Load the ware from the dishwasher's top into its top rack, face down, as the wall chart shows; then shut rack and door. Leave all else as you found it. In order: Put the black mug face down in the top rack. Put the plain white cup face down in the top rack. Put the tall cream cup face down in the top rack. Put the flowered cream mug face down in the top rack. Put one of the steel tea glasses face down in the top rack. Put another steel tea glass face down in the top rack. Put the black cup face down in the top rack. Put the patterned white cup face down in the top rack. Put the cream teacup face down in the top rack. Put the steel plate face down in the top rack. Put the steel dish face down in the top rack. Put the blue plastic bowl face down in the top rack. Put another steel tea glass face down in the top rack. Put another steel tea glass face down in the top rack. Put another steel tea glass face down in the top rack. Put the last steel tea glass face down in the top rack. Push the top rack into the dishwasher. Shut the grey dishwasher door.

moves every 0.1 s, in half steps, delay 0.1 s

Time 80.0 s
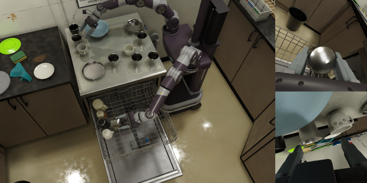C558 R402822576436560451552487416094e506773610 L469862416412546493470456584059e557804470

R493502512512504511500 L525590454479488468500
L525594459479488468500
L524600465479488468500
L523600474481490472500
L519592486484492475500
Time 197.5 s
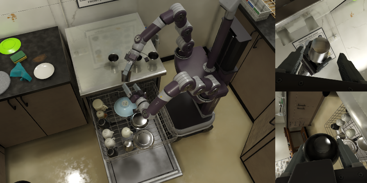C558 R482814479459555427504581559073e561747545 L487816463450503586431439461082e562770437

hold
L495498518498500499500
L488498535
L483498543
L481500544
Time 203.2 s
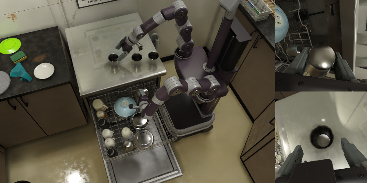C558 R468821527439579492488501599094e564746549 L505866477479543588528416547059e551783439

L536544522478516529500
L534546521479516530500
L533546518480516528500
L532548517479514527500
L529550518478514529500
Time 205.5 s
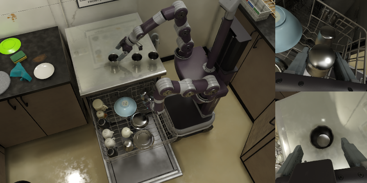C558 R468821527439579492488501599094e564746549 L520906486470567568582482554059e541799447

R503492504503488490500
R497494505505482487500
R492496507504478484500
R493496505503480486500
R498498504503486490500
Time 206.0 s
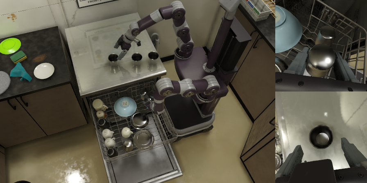C558 R466820529449585487474499597094e561747550 L520906486470567568582482554059e541799447

R502498501502492496500
hold
hold
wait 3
L502500501
hold
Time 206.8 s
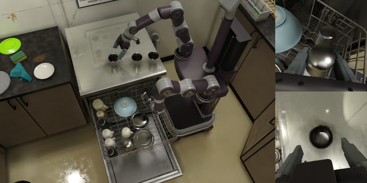C558 R466820529452587485469499595094e558748550 L520906486470567568582482554059e541799447

hold
hold
R504496502497494501500
R505494503496486503500
R503496506496478507500
R502500508495474509500
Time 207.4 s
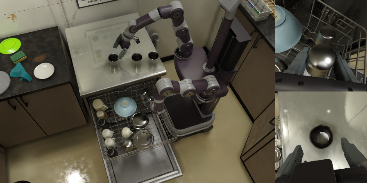C558 R467820529452586482465500594094e559747551 L520906487470567568582482554059e541799447

R500502509495472509500
R499504511495470509500
R499504511495472509500
R500504509496474507500
R502502505497480505500
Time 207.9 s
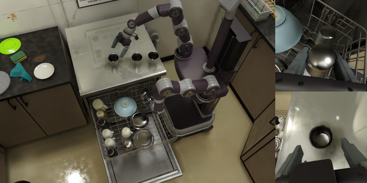C558 R466821531453581465442501581094e558748554 L520906487470567568582482554059e541799447

R502500501497484505500
hold
hold
hold
hold
hold
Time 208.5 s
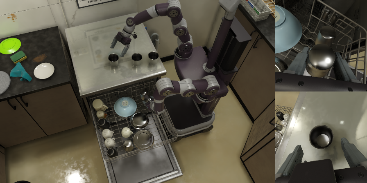C558 R466822532455579458433501574094e556748556 L520906487470567568582482554059e541799447

R504498500
hold
R503498499
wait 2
R493514492 L503504499500506500500
R484532484 L504510497500512500500
R477540479 L502512496499514502500
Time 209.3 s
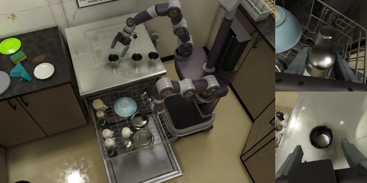C558 R465823531454579458433501574094e555749555 L520906487471567568583482553059e541799447

R477540479 L502512496499512502500
R482534483502500501500 L501518498502510501500
R485526485 L501524498502508501500
R488520489 L501524498
R491518491499500502460 L501522498
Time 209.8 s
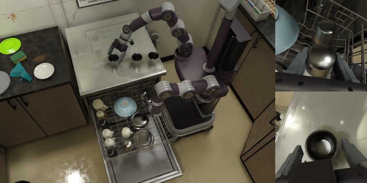C558 R460833526455579459433500574094e547753553 L520911486478566572588483543059e540805445

R496510495499500502460 L498518499
R499502497500500500460 L498516499
R503498499500500500490 L500510500
R503498499500500500490 L502502501500500500517
R503498499500500500490
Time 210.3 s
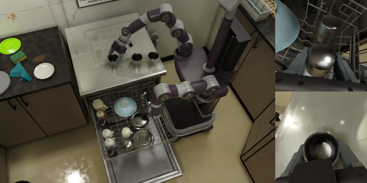C558 R458835525455579459433500574073e544754553 L519916486478566572589483543059e539810445

hold
hold
R502494501
R502476501
R504454497 L502496496
R508430486493502496500 L508482486
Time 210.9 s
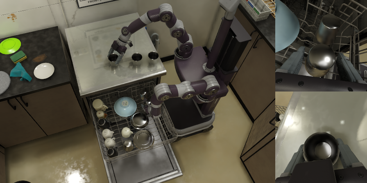C558 R458834525455579459433500574073e545754553 L519916486478566572588483543076e539810445

R513420471486504492500 L513464473
R529434443478506486500 L518446458
R544454415473508483500 L523434449500500500506
R554478400471508482500 L523418442505500503500
R560496398474506481500 L518410442511500506500
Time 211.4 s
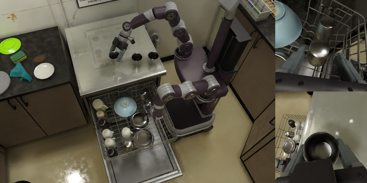C558 R464818513460577450438517576073e552750551 L523906477477567571588483544078e544799438

R562506402476506480500 L510402444514500508500
R563512405477506479500 L501398448516500509500
R568518405476506478500 L490392451520500509500
R568522407477504476500 L484392455522500510500
R568524416478504474500 L477392458525500509500
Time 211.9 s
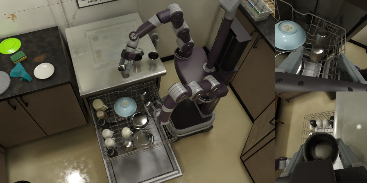C558 R480820487470571437449544574073e557749545 L524880463472555578589485543082e558783427

R565522426476504473500 L469392461527500510500
R547514451480504478500 L466390461530498512500
R525506475486502483500 L464390462533496511500
R512502491 L461392467535496507500
L457394479536496508500
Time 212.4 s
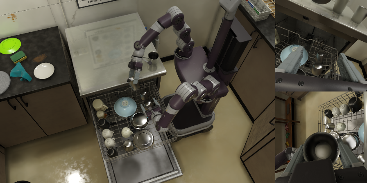C558 R494824471481565426463565566073e557750541 L516851451466532588590483541082e566776424

L453404507539496508500
L452424533536496506500
L461454547526496503500
L475476546517498502500
L488490530
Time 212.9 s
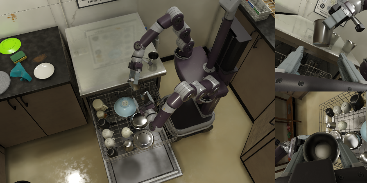C558 R494825471482564426464566566073e557750540 L505830454462504593590476537082e563777426

hold
hold
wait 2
L501498503
R501498503
L501498503
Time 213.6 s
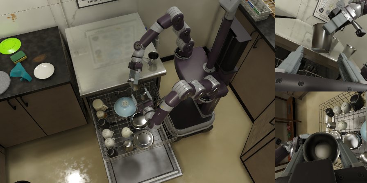C558 R494825471482564426464566566073e557750540 L503829458462500593590475537082e561777428

hold
hold
L493496526
L485496549
R503498504 L480496558499498502500
L481496551
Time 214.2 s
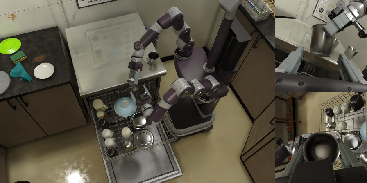C558 R494825471482564426464566566073e557750541 L500829464462500593590475537082e560777431

L487496541
L491498529
L496498516
hold
hold
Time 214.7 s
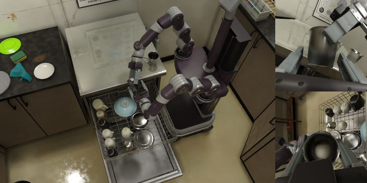C558 R494825471482564426464566566073e557750541 L497829472461500592590476537082e558775437

L503498499497500501460
L502498501498500499460
L502498501500500500460
L502498501500500500490
R502498501498500499500 L502498501500500500490
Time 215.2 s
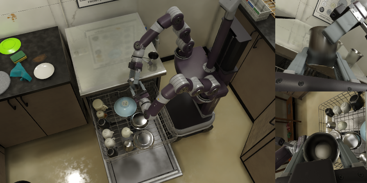C558 R494825471482564426464566566073e557750541 L497829472461501592589476538059e558775437

L502498501500500500490
hold
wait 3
R502498501500500500521
hold
hold
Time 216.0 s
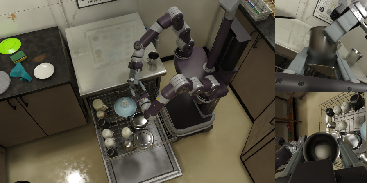C558 R494825471482564425464566566091e557750541 L497829472461501592589476538059e558775437

hold
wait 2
R503492511
R508478527
R510466540501504503500
R510460544500508504500
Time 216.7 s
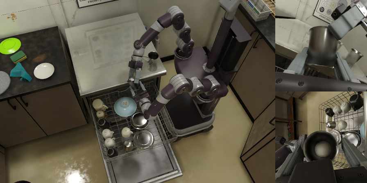C558 R495823473482564425464567565094e558749542 L497829472461501592589476538059e558775437

R504464539500516509500 L499506493
R494474528500526513500 L495520477
R489480521501532514500 L493528467501500494500
R487484520503534515500 L495524472501498482500
R487486525503534515500 L498520478499494472500
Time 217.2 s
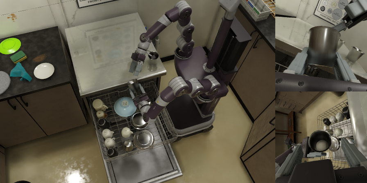C558 R494815482463561430471564571094e570745548 L496833468462501592589474537059e556779433

R487486527504534514500 L501518482498494465500
R489488528505534512500 L501516485499494463500
R494492528508532511500 L503516486498494467500
R499496531510530507500 L505514487498496467500
R503502536510532503500 L508514486498496465500
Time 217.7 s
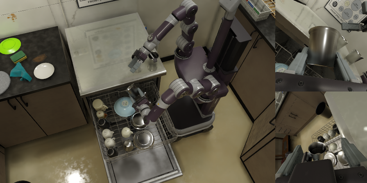C558 R490812489437557448487558581094e578744550 L496838463459513590576449541059e558779431

R506502540511534501500e519516508 L509516487498494465500
R507502542513536500500e510500503 L511516488498492462500
R510504544516536500500e501490498 L511516488499494461500e506490501
R516508545516534495500e497486494 L512516491499494461500e504498500
R520510547517532493500e495488493 L514518492499494463500
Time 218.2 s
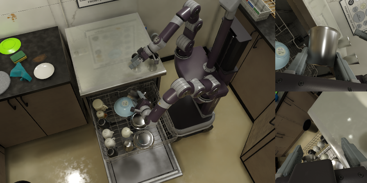C558 R491813499424561477512548587094e583747553 L498843459462527588552427545059e560777431

R523514549517532489500e492490489 L516516491498492462500e503498499
R529516547519530485500e491492488 L517516493498492462500e504496500
R530518546520528484500e488496484 L517516493498494462500e504496502
R531516544519528481500 L519516494498494462500e500496500
R533516540519528478500 L520518497498492462500
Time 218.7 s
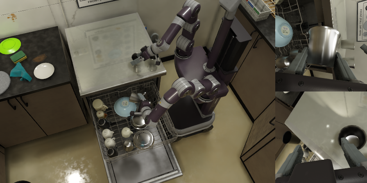C558 R498816512428569509540531586094e582744551 L502848457468540586520414547059e561776431

R530516537519526478500 L522518498499492463500
R528514533519524478500 L523518499498492462500
R524512527517520477500 L523518499498492462500
R517506518512516482500 L524518502498492462500
R509502509508512489500 L526520503498492462500
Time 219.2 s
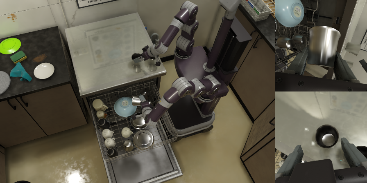C558 R505820521448578536563507578094e577744546 L507853456477550584485413547059e561775431

R504500505506506494500 L526520503498492462500
L525522504497492464500
L527522505497490464500
L527524508498490462500
L527526508498490462500
